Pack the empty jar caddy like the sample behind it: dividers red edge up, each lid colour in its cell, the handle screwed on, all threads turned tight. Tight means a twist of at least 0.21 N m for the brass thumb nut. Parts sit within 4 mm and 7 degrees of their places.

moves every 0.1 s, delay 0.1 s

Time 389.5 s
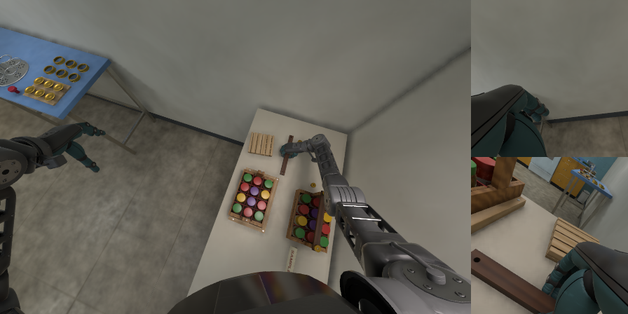C570 R582725332498600492405500530024t515525625i521564625m504563625r487564622e590630259 L401605295500600500517500401096t515512623i521394624m504394625r487393622e373600196

Rt502522494i500489497m500495498r500496499
R500499500t501520494r500497499
R500491500
R501479500i499488496r501497499
R501465499
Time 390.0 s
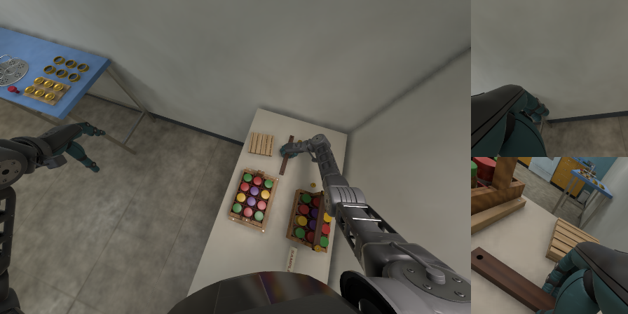C570 R582723332498600492405500530021t516528624i521564625m504564625r487563622e591631258 L401605295500600500517500401096t515512623i521394624m504394625r487393622e373600196

R500455497
R497450494
R494449491
R488450486e504508474
R483453480499501501500
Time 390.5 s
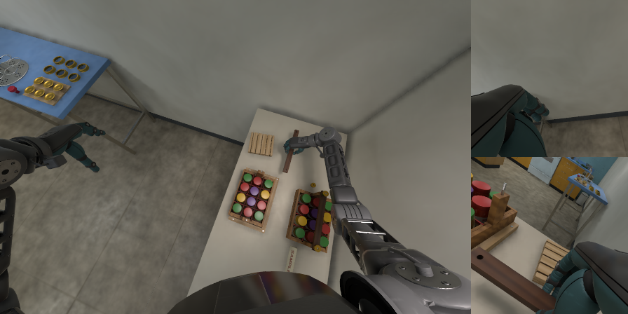C570 R580700330498600493405500530021t516528624i521564625m504564625r488563622e596636243 L401605295500600500517500401096t515512623i521394624m504394625r487393622e373600196

R478460474
R474466469500501500500
R470474465
R468481463
R466488461
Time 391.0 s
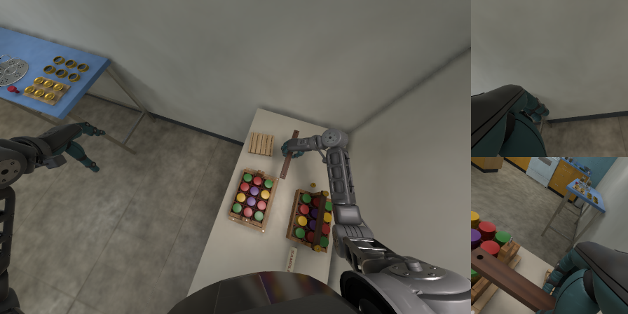C570 R568680315498600493405500532021t516528624i521564625m504564625r488563622e596640226 L401605295500600500517500401096t515512623i521394624m504394625r487393622e373599196

R466493460499501500500e486504464
R465497460
R464499460
R465500460e503494466
R465500460e505492467
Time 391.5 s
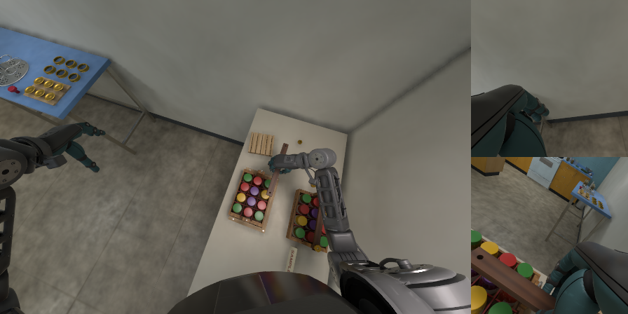C570 R549676294498600492405500533021t516528624i521564625m504564625r488563622e590641207 L401605295500600500517500401096t515512623i521394624m504394625r487393622e373600196

R466501460500501500500e500492468
R465502461e505491472
R468507463e506491475
R474513469e498492477
R482517479
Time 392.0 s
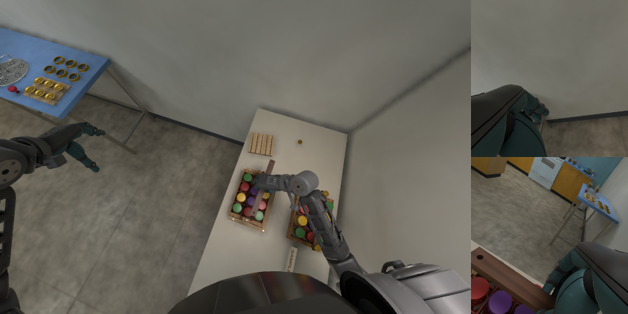C570 R529678271498600492406500534021t516528624i521564625m504564625r488563622e592636188 L401605295500600500517500401096t515512623i521394624m504394625r487393622e373600196

R491517490t499519494
R498510498
R499503500
hold
hold
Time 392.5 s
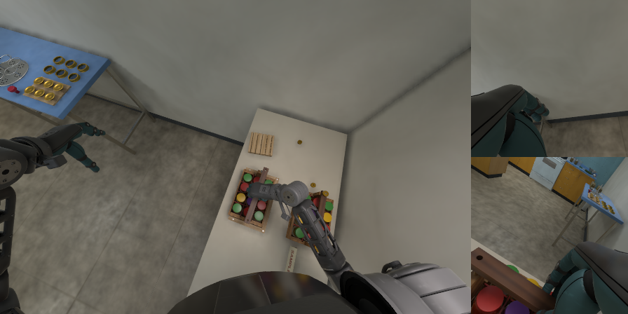C570 R525684267497600492406500533021t516528624i521564625m504564625r488563622e591635186 L401605295500600500517500401096t515512623i521394624m504394625r487393622e373600196

hold
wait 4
R498501500500499500500
R496503500500498500500
R495504501500497500500
R495504501500497500500
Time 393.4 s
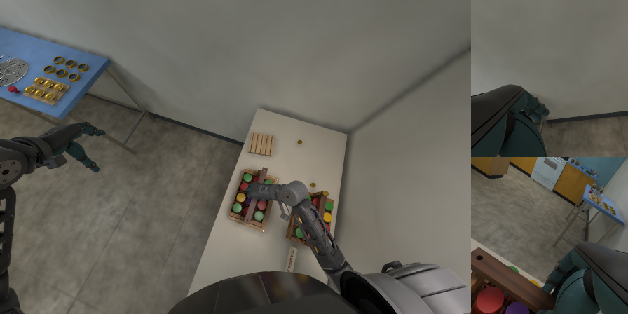C570 R525684267497600492405500532021t516528624i521564625m504564625r488563622e590636187 L401605295500600500517500401096t515512623i521394624m504394625r487393622e373600196

R497504500
R499505500
R500507500
R500508500
R500508500
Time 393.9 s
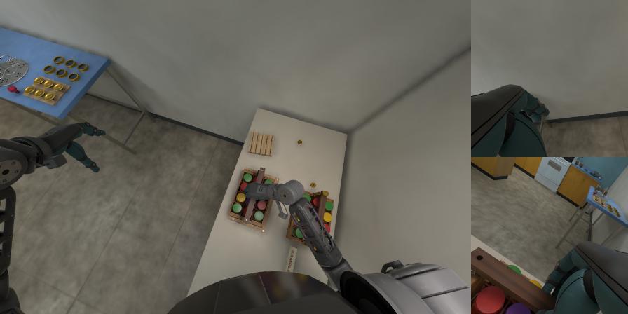C570 R523688267498600492404500530021t516528624i521564625m504564625r488563622e590636189 L401605295500600500517500401096t515512623i521394624m504394625r487393622e373600196

R500507500
R499505501
R499503501
R500501500
R502501499
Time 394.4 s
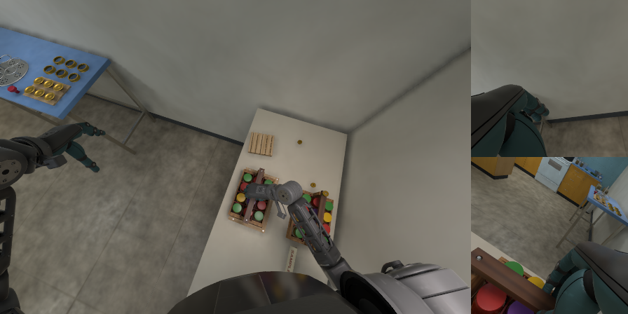C570 R523690267498600492404500530021t515528624i521563625m504563625r488563622e590636189 L401605295500600500517500401096t515512623i521394624m504394625r487393622e373600196

R502501500
R500501502
R499500501
R499500498
R499501498
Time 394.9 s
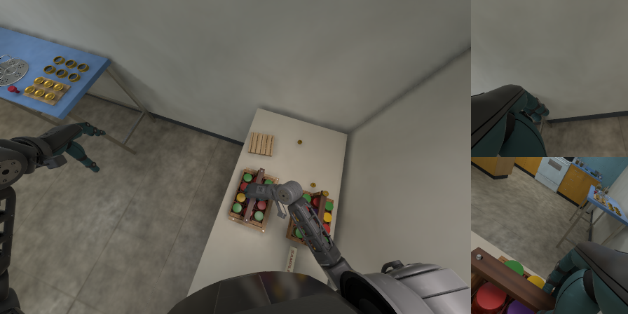C570 R523691267497600492404500530021t515528624i521563625m504563625r488563622e590636189 L401605295500600500517500401096t515512623i521394624m504394625r487393622e373600196

R500502500
hold
hold
hold
R500502500
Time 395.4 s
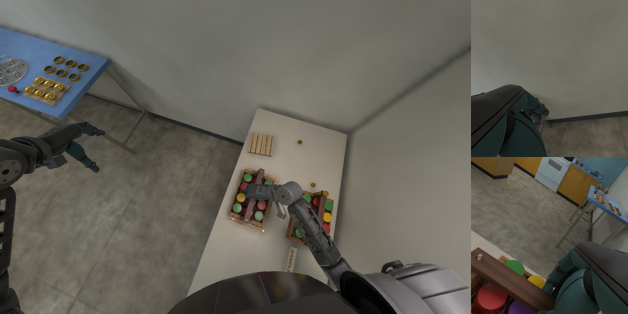C570 R523691267497600492404500530021t515528624i521563625m504563625r488563622e590636189 L401605295500600500517500401096t515512623i521394624m504394625r487393622e373600196

R500504500
R500505500
R500505500
hold
hold
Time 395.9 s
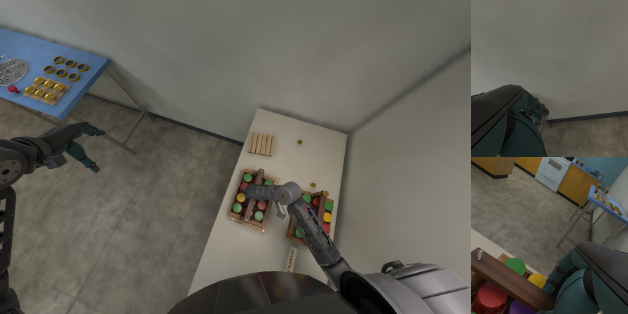C570 R523693267497600492404500530021t515528624i521563625m504563625r488563622e590636189 L401605295500600500517500401096t515512623i521394624m504394625r487393622e373600196

R500501500t501515496i500491497m500496499r500498499
Rt500505499i500497499m500499500r500499500
Rt500499500i500501500m500501500r500501500
Rt500497500i500503500m500503500r500503500
Rt500495500i500505500m500505500r500505500
Rt500491500i500511500m500510500r500511500
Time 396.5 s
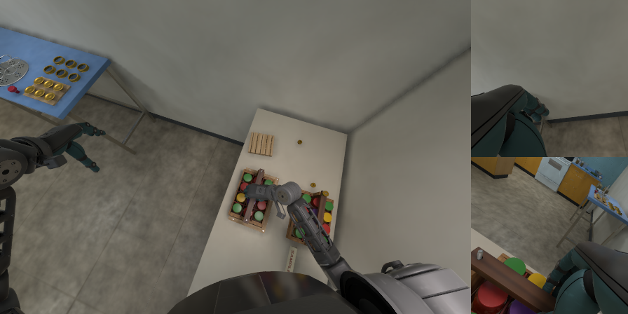C570 R523694267498600492404500530026t515525624i521566625m504565625r488565621e590636189 L401605295500600500517500401096t515512623i521394624m504394625r487393622e373600196

Rt500494500i500509500r500510500
hold
hold
hold
R500499500
R500492500e497500498
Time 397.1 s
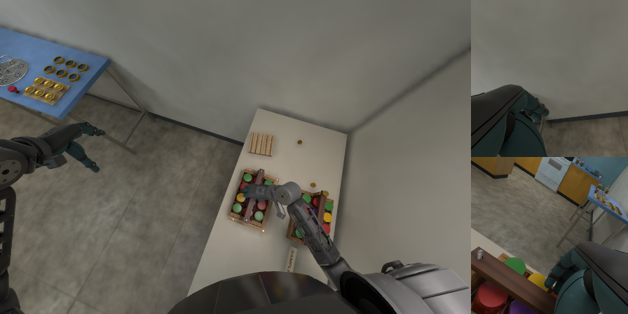C570 R523694267498600492404500530042t515518624i521576625m504575625r488575622e590636189 L401605295500600500517500401096t515512623i521394624m504394625r487393622e373600196

R500485500
R500478500
R501474500
R501477500
R500484500
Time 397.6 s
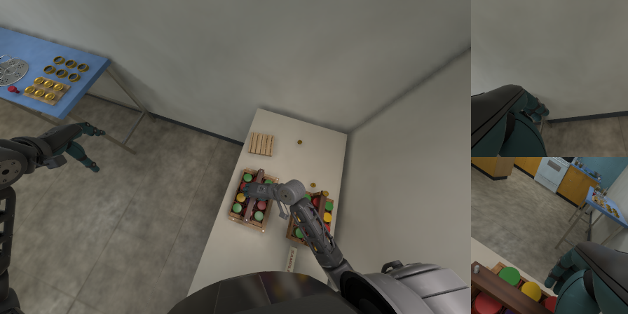C570 R523684267497600492404500530042t515518624i521576625m504575625r488576622e590636188 L401605295500600500517500401096t515512623i521394624m504394625r487393622e373600196

R500492500
hold
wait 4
Rt500497501i501504502m500502501r500499500
Rt499488501i501513502m501510502r500488496
Rt500478500i502523500m501521501r501471478
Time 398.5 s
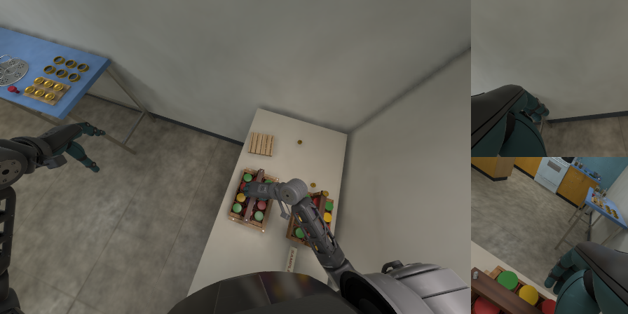C570 R523681267497600492404500530044t515517625i521577626m504575625r488575622e591636189 L401605295500600500517500401096t515512623i521394624m504394625r487393622e373600196

Rt500475498i502523498m502526500r502468458
Rt500481498i502514498m502521499r502480454
Ri501508498r501494469
hold
Rr500500495
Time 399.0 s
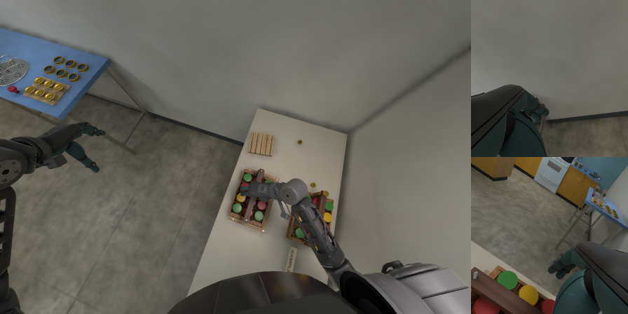C570 R523681267497600492404500530096t515488623i524604625m506605626r490541571e591636189 L401605295500600500517500401096t515512623i521394624m504394625r487393622e373600196

B500500499
B500500493
B500500480
B500500465
R500500500 B500500451
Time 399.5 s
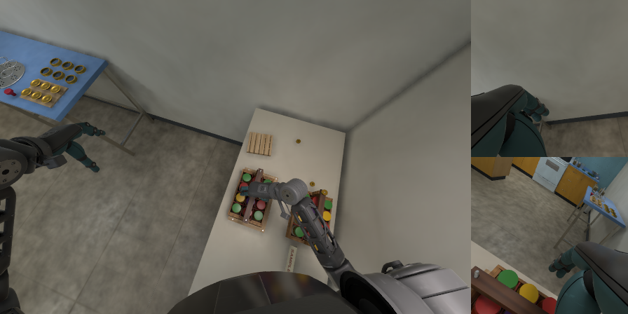C570 R525681267497600492405500532096t515488623i524606624m506606626r490541566e591636185 L403605297500600500515500401096t515512623i521394624m504394625r487393622e373600202

B500500440
B500500432
B500500427
B500500426
B500500427
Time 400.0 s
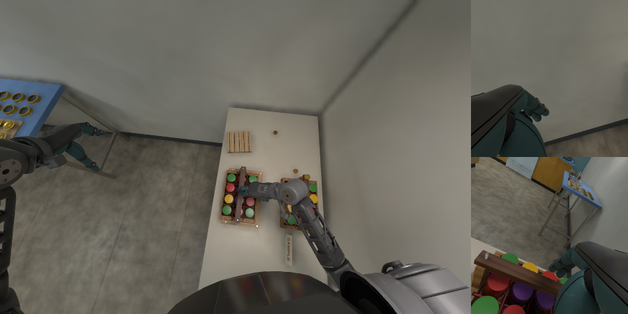C571 R521685264497600492405500533096t515488623i524606624m506606626r490541566e586640184 L399610296500600500514500401096t515512623i521394624m504394625r487393622e369604198

B500500432
B500500439
B500500450
B500500463
B500500477
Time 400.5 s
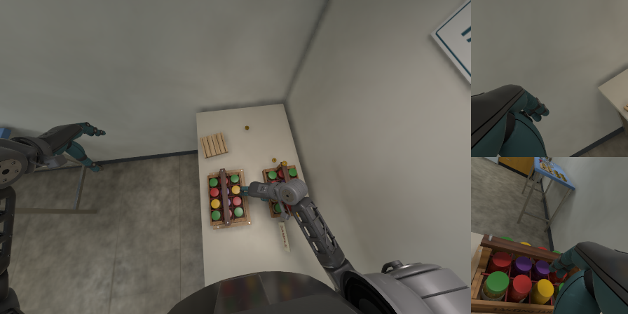C569 R520682271497600492406500533096t515488623i524606624m506606626r490541566e584638189 L398607303500600500513500401096t515512623i521394624m504394625r487393622e367601207

hold
hold
B500500500
hold
hold
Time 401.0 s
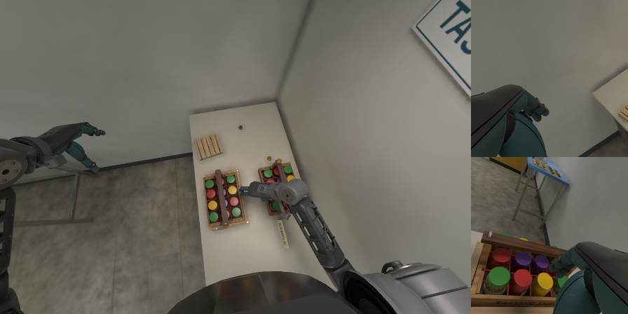C570 R524685270497600492404500529096t515488623i524606624m506606626r490541566e592641192 L401610297500600500517500402096t515512623i521394624m504394625r487393622e374604199

hold
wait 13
R501500501t500502501i500498501m500499500
R504500509500499498500t500517501i500484501m500488499
R509500518499498496500i500485501
R514499530499497495500i500489500m500489500
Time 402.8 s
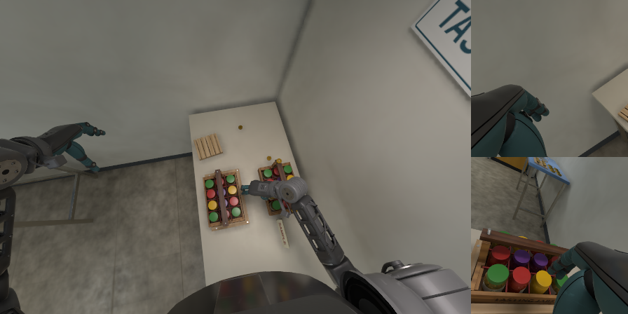C570 R526685274500600492404503528078t515501625i524592626m506596625r490541566e592642196 L401610297500600500518500402096t515512623i521394624m504394625r487393622e374604198

R518499538499496493500t500511500i500490500m500488501
R521500544498495492500t500514500i500488500m500488500e501509549
R522500547498495491500i500489500m500488500e500506551
R523499548499494493500t500504500i500496500m500490500e501502550
R523500547500493495500t500502500i500496500m500495500e503498547
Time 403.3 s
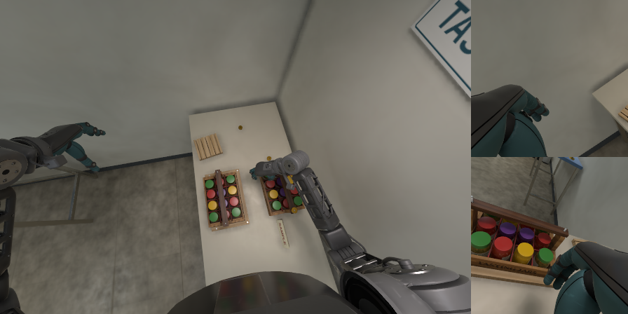C570 R536685294514599490403516520048t515517624i524579626m506581625r490541566e593646216 L401610297500600500518500402096t515512623i521394624m504394625r487393622e374604198

R524501546501490500500t500499500i500498500m500500499e505495542
R524503545502488505500t500506499i500495499m500498499r500500499e506493539
R525507545503486507500t500502500i500498500m500498500r501500500e505492537
R523513543503485508500t500506500i500496500m500496500r500500499
R520522538503486508500t500498500i500501500m500501500r500500501
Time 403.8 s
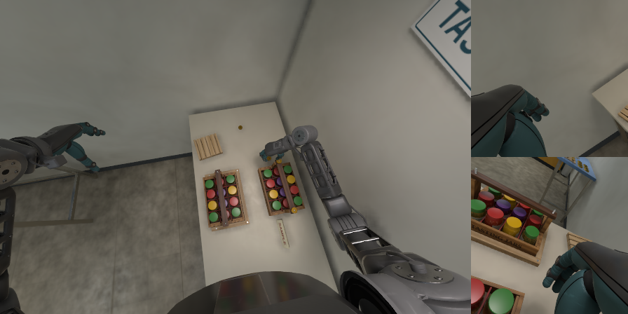C570 R550688321509599496400509497040t515520624i524574625m506575625r490541566e595642243 L401610297500600500518500402096t515512623i521394624m504394625r487393622e374604198

R517532532503488507500t500498500m500500501
R512542520502490506500
R506549510502492504500m500499500
R501550503502495502500
R499545500
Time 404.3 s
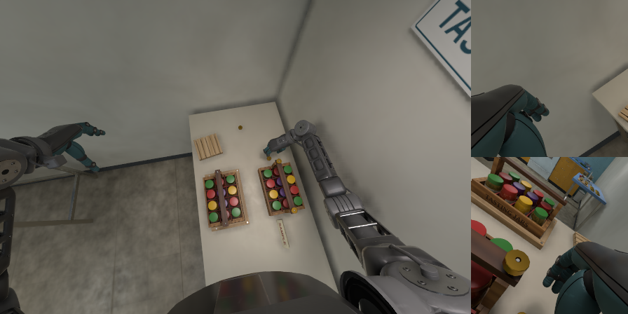C570 R556708331500600499402500481042t515518624i524575625m506575625r490541567e592638255 L401610297500600500518500402096t515512623i521394624m504394625r487393622e374604198

R500534500
R500523500
R500512500500500500500
hold
hold
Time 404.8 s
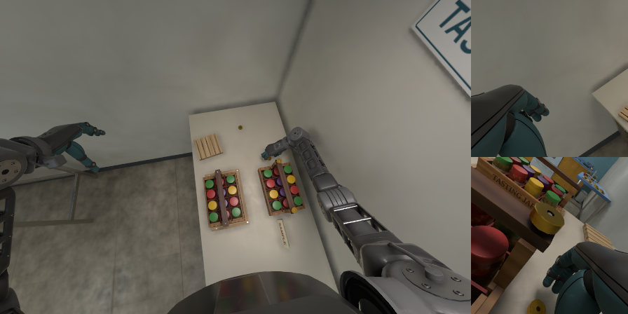C570 R555721331500600500402500480042t515518624i524575625m506575625r490541567e586637260 L401610297500600500518500402096t515512623i521394624m504394625r487393622e374604198

hold
R499508500
R497516500
R496519500
R498516500
R500509500
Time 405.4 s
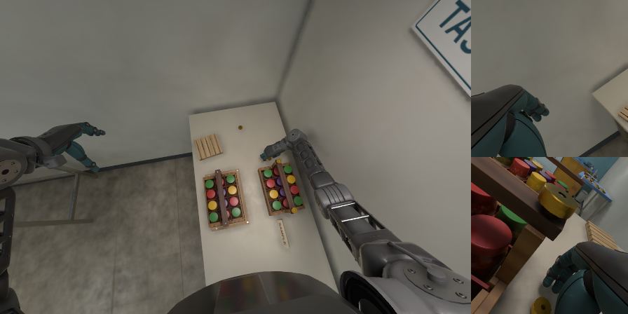C570 R555726331500600500402500480042t515518624i524575625m506575625r490541567e583636263 L401610297500600500518500402096t515512623i521394624m504394625r487393622e374604198

R500503500
hold
hold
Rt500504500i500496500m500495500
hold
Rt500504500i500496500m500495500
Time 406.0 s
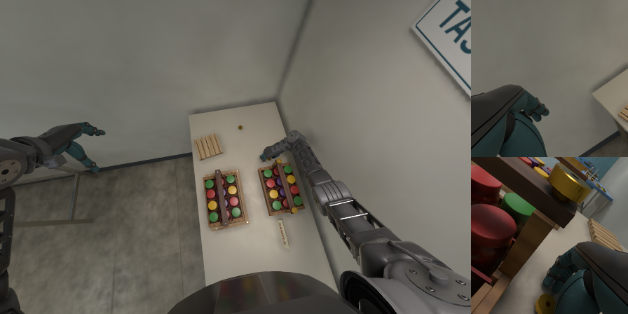C570 R555729331500600500402500480040t515519624i524575625m506574625r490541567e582635265 L401610297500600500518500402096t515512623i521394624m504394625r487393622e374604198

Rt500503500i500496500m500495500
Rt500503500i500496500m500495500
Rt500503500i500496500m500495500
Rt500504500i500496500m500495500
Rt500504500i500496500m500495500
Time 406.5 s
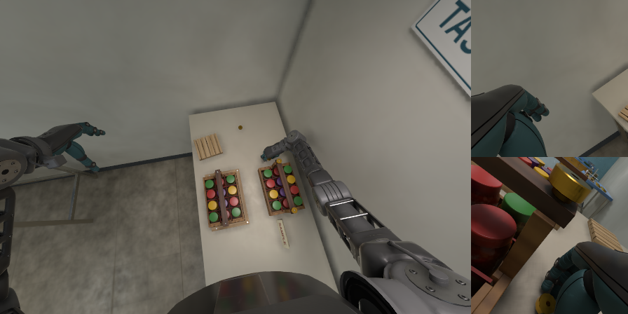C570 R555729331500600500402500480028t515524624i524568625m506566625r490541567e582635265 L401610297500600500518500402096t515512623i521394624m504394625r487393622e374604198

Rt500504500i500496500m500495500
Rt500499500i500496500m500501500
Ri500496500
Rt500503500i499500500m500498499r500500499
Rt501511498i499498499m500494498r500500498
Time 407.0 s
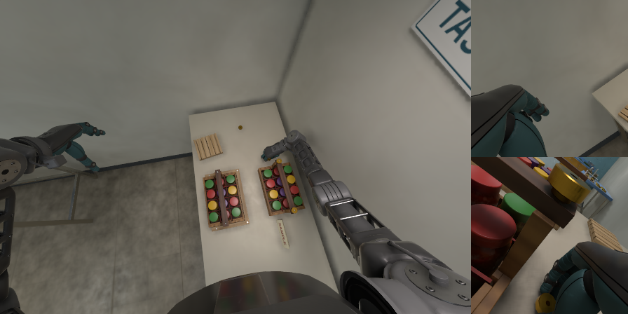C570 R555729331500600500402500480024t515524624i524562626m506564626r490541567e582635265 L401610297500600500518500402096t515512623i521394624m504394625r487393622e374604198

Rt501515497i499497499m500492498r500500497
R500499500t501511497m500494498r500500497
R500490500t501512497i500494499m499493498r500500497
R501479500499500499500t501514497i499493498m499492497r500500497
R501467500498500499500t501514496r500500497
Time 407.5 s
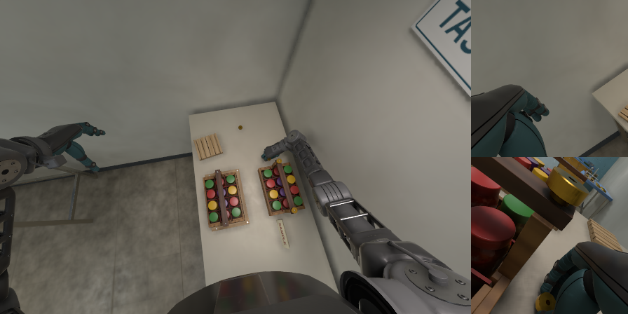C570 R555727331500600500402500480020t516527624i523563626m506562626r490541563e583636263 L401610297500600500518500402096t515512623i521394624m504394625r487393622e374604198

R499457501496501499500r500500497
R498450500495501499500t501517495i499492497m500491496r500501497
R496447499494500499500t501518495i499491497m500490496r500501497
R493447497494500499500t501519494
R489449496493501499500r500501498
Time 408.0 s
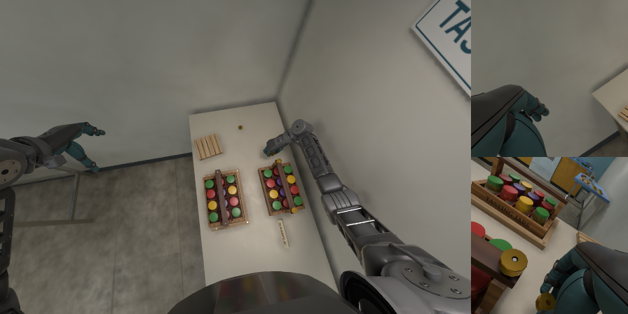C570 R554704331502600493402501481019t516528624i524562625m506562625r490541558e590637258 L401610297500600500518500402096t515512623i521394624m504394625r487393622e374604198

R484452493493501499500
R478455491494500500500r500501499
R468466486495500500500e486504499
R460478481496500499500
R454490477501502500500
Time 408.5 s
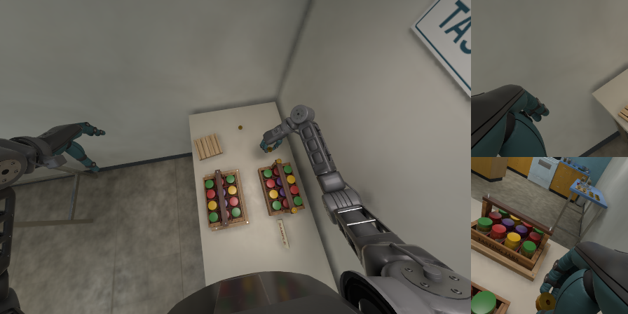C570 R541679325504598482402501482019t516528624i524562625m506562626r490543556e587638257 L401610297500600500518500402096t515512623i521394624m504394625r487393622e374604198

R454498477507504501500
R458507477510504502500
R464513481511504502500
R478517488509503502500
R489516494506502501500
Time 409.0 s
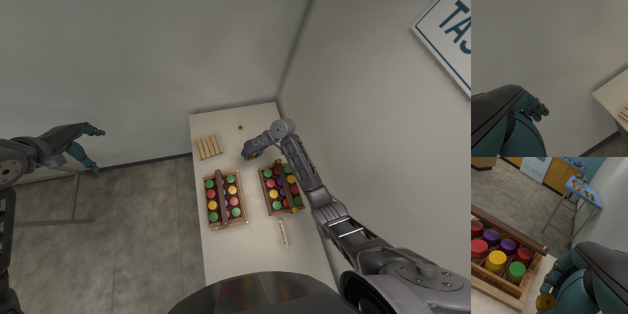C570 R519681314501600496401501488019t516528624i524563625m506562626r490543556e583645244 L401610297500600500518500402096t515512623i521394624m504394625r487393622e374604198

R497510499
R499504500501500501500
hold
hold
hold
